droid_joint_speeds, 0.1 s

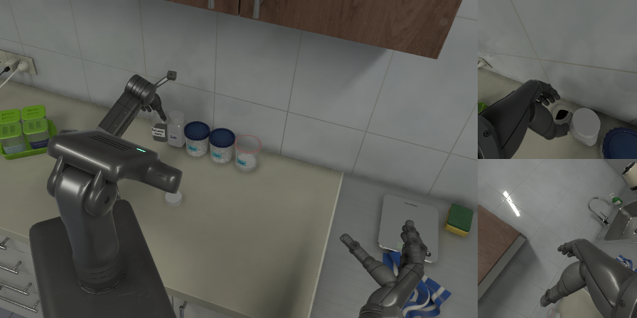R joints 36 39 -11 134 -128 49 -73, 437 -100 437, 22 97 7, 97 -22 4, 96, tips 15 -12 123, 21 106 124, 4 106 125, -13 107 122, -28 104 102. L joints -5 53 43 84 23 -78 64, 323 766 117, 37 1 -93, 3 -100 0, 55, tips 15 -12 124, 21 -82 125, 4 -82 125, -12 -82 122, -27 -85 110. Torso joints 339. Camera -18 -394 1030, 36 64 -68, 90 -44 7

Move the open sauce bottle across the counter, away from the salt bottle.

[0.00, 0.00, 0.00, 0.00, 0.00, 0.00, 0.00, 0.00, 0.000, 0.000, 0.000, 0.000, 0.000, 0.000, 0.000, 0.000, 0.000, 0.000, 0.000, 0.000, 0.000, 0.000, 0.000, 0.00, 0.00, 0.00, 0.00, 0.00, 0.00, 0.00, 0.52, 0.000, 0.000, 0.000, 0.000, 0.011, 0.000, 0.000, 0.012, 0.000, 0.000, 0.012, 0.000, 0.000, 0.000, 0.000, 0.000]
